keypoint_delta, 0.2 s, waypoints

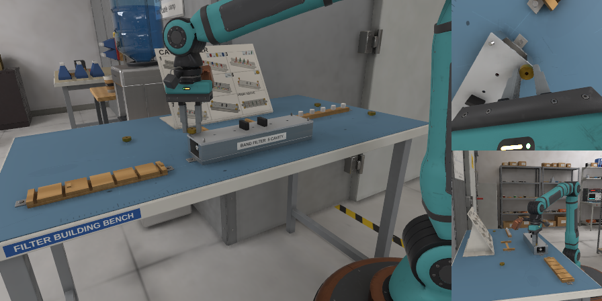R -97 220 752, -1 100 0, -99 -1 13, 25. Camera 295, -1 36 93, 100 4 0

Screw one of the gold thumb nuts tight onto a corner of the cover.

R499500500472500493530501506
